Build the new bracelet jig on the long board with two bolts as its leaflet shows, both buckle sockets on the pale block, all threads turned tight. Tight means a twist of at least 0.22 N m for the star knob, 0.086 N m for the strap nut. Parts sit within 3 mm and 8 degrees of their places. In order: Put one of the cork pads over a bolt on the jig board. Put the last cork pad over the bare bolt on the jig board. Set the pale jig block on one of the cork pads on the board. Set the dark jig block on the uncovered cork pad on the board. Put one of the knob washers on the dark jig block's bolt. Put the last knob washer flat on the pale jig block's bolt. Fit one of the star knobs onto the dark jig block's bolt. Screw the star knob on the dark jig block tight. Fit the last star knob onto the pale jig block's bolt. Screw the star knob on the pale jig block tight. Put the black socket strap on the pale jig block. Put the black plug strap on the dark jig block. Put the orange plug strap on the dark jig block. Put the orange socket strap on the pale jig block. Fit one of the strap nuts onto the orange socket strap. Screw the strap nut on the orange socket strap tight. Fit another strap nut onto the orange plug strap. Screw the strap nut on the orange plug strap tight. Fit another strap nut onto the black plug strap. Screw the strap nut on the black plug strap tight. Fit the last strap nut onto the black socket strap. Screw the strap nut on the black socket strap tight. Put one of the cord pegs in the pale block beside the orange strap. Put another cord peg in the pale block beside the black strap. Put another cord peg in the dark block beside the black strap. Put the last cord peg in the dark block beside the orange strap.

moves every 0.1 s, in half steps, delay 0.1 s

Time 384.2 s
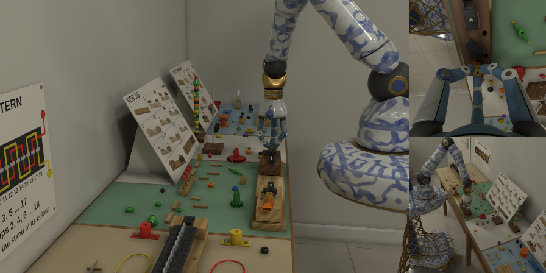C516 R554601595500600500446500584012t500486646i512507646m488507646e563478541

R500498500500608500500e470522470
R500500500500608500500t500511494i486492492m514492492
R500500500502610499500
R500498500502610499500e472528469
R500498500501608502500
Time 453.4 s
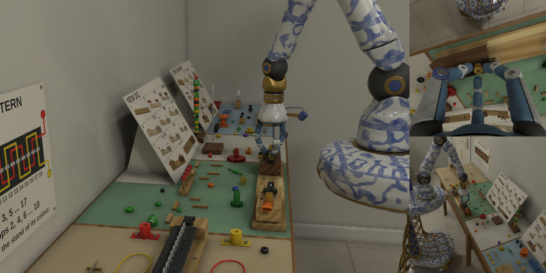C516 R551600575500600500433500426023t500481646i517510646m483510647e580467546

R500498500500388500500
R500500500500388500500
R500506500500388500500
R500510500500396500500
R500506500500438500500e501502511
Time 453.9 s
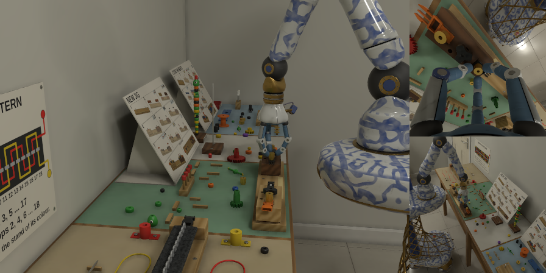C516 R551601575500600500534500406023t500481646i517510646m483510647e584467553

R500502500501478502500
hold
R500500500500502500500
hold
hold
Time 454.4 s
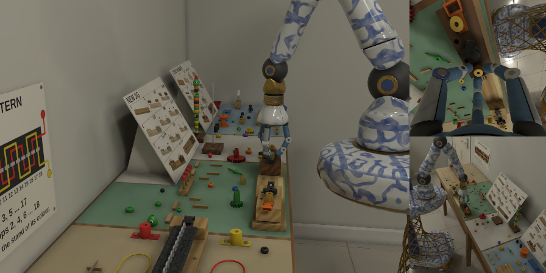C516 R551601575500600500551501414023t500481646i517510646m483510647e583468553

R500498500500502500500t500502500i498499500m503499500
R500498500500506500500t500505500i497498500m505498500
R500500500500514500500m505497500
R500500500500526500500t500501500i499500500m501499499
R500500500500550500500t500502499i495498498m505497497
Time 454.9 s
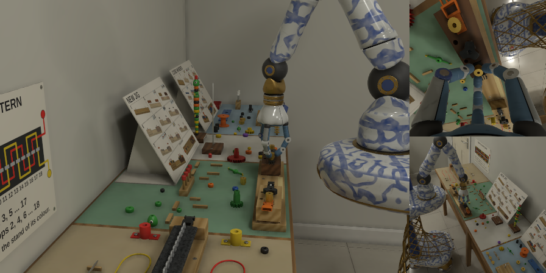C516 R551601575500600500543501410016t500485646i515508646m486508647e583467552

R500500500500574500500t500506496i491495495m509495494
R500500500498594501500t500509495i488493493m512493493
R501500502498606501500t500509495i487493492m513492492
R500498500500612500500t500509495i485493492m513492492e482502471
R500498500500612500500t500509496m513491492
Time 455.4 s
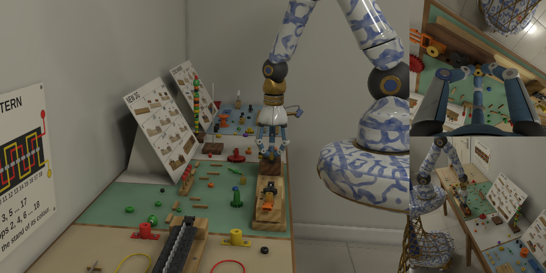C516 R551602575499600500463500407013t500486645i513507645m488507645e580468547

R500498500500612500500
R500498500499614498500
R500500500499614498500
R500500500500614500500e483508468
R500498500501614502500
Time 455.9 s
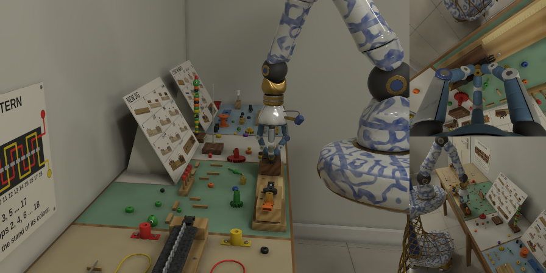C516 R551602575500600500400500490012t500486645i513507645m488506645e575469540

R500498500500614500500
R500500500500614500500
R500500500500612500500e477512466
R500498500500610500500
R501498502500612500500
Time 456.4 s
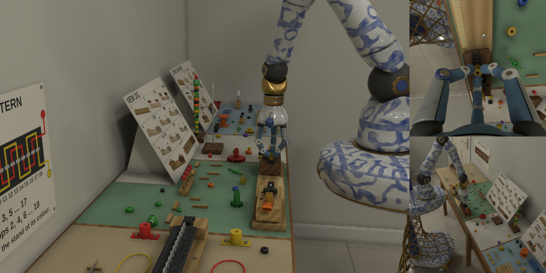C516 R551602575500600500446500584012t500486645i513507645m488506645e569473531

R501500502501614502500
R500500500500612500500e475522461
R500498500500614500500t500511495i487494493m514494493
R498500501500614500500
R499500503500612500500
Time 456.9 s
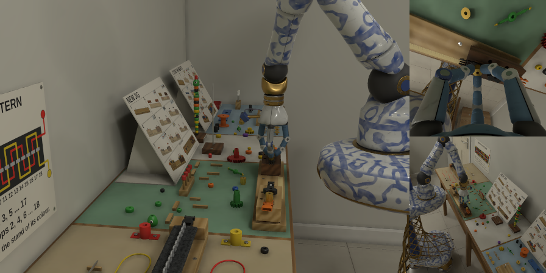C516 R551602575500600500550501586012t500486645i512507645m488506645e563479521

R501500502502612499500e475532461
R501500502502612499500
R501500502500614500500
R501500502500612500500t500510495i488493493m514492492e478534468
R501500502500606500500
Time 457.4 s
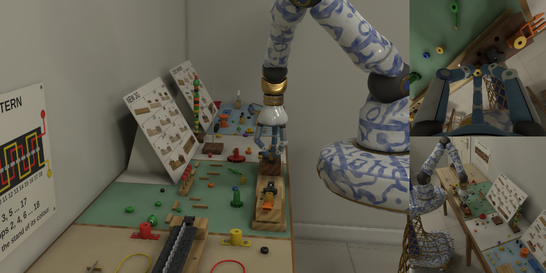C516 R550602575499600499600500495012t500486645i512507645m488507646e556487512

R501500502502564499500
R501500502502520499500
R501500502500502500500
hold
Rt500507497i491494495m511494494
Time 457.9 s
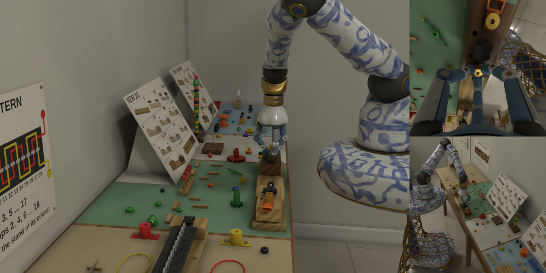C516 R550602575499600500590501456012t500487645i512508645m488507646e555490510

R501498502t500502499i497498498m504498498
R501496502500492500500t500499500i501500500m499500500
R501492502500482500500t500499500i501501500m499500500
R503490501500468500500t500498500i501501500m499501500
R502494499500446500500t500498500i502501500e511486508
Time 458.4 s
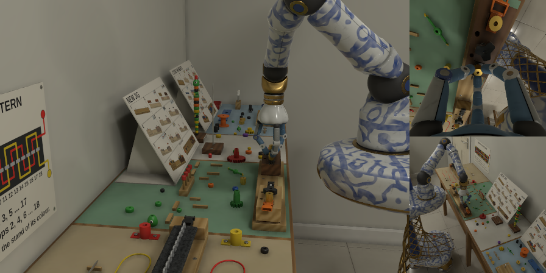C516 R550600575499600500595501469016t500485646i514508646m485508646e557488510

R501498502501426497500i501500500
R500500500501406497500t500498500i502500500m498501500
R500500500500392500500t500498500i502501500
R500500500500388500500t500498501i502501501
R500500500500388500500t500498501m499501500e523472534
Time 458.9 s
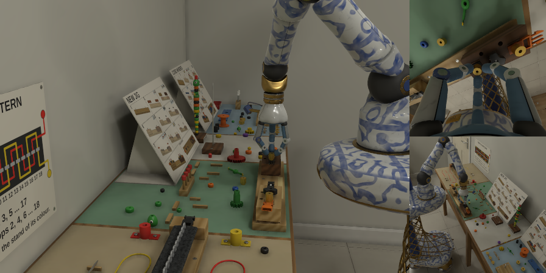C516 R551600575500600500583500556021t500482646i516509646m484509646e562480518

R500498500500388500500
R502498499500388500500
R500500500500386500500m499500500
R500500500500386500500
R500498500499386498500e519484531
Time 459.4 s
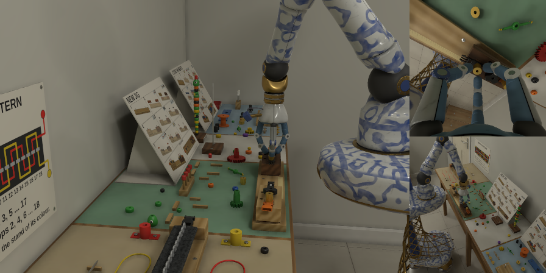C516 R551600575499600500488500599023t500481647i517510647m483510646e569473528

R500498500500388500500
R500500500500388500500
R501500502500388500500
R500500500500388500500
R500498500500386500500
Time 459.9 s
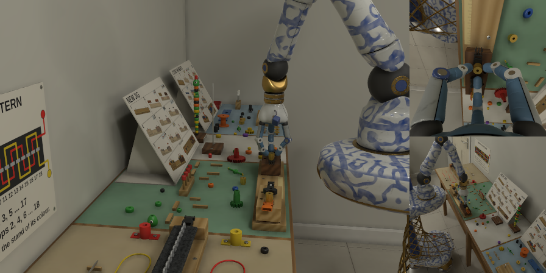C516 R551600575499600500407499536023t500481647i517510647m483510646e575469537

R500498500500386500500e513494523
R500500500500388500500
R500500500502388499500
R500500500502388499500
R500500500500388500500
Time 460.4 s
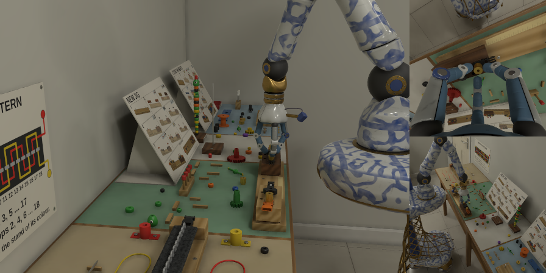C516 R551600575500600500425500433023t500481647i517510647m483510646e579467544

R500500500500388500500
R500500500500388500500
R499500498500388500500
R500506500500388500500e505504520
R500514500500396500500
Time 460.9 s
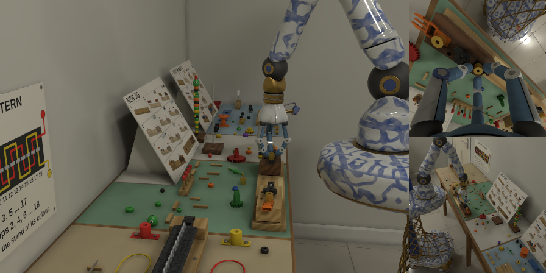C516 R551601575500600500524500403023t500481647i517510647m483510646e583467551

R500510500500436500500
hold
hold
hold
Rt500503500i498499500m502499500
R500500500500504500500t500505500i496497500m504498500
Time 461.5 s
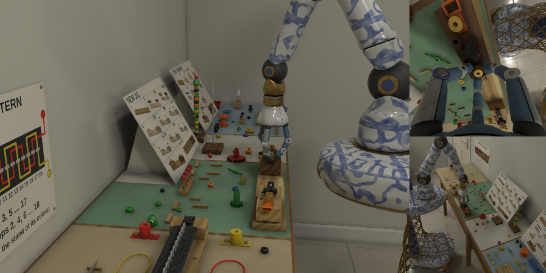C516 R551602575500600500550500414023t500481647i517510647m483510646e583468553

R500500500500512500500t500505500
R500500500500518500500t500504500i496497500m504498500
R500500500500534500500t500503499i495498498m504498499
R500500500500550500500t500509495i488493493m511494494
R500500500500568500500t500513492i482491488m516490489
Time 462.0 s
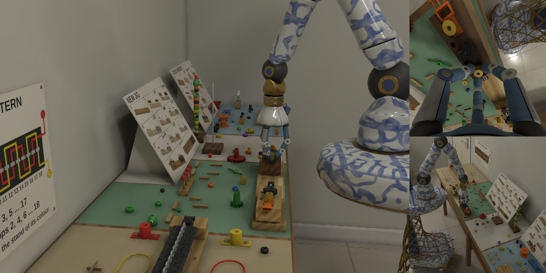C516 R551602575500600500531500405015t500486647i514507647m486508647e582468552

R500500500500584500500i482491489
R500498500500594500500t500513493i480491488m517490489
R500498500500600500500t500518490i475488483m522488485
R500498500500602500500t500520488i472486480m525487482
R499498498500600500500e484504472
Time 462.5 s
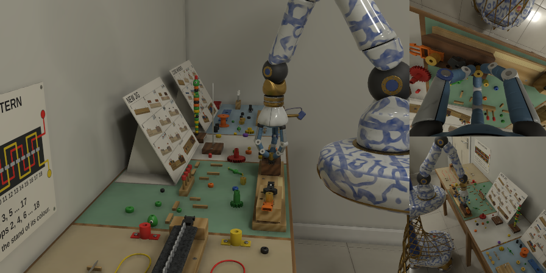C516 R551602575500600500448500415012t500487645i513506646m488506645e578468546

R499498498500602500500
R499498498500602500500i472487480m524488483
R498498501500602500500
R498498501500600500500
R498498501500600500500t500519489i473487481m524490484e481508469
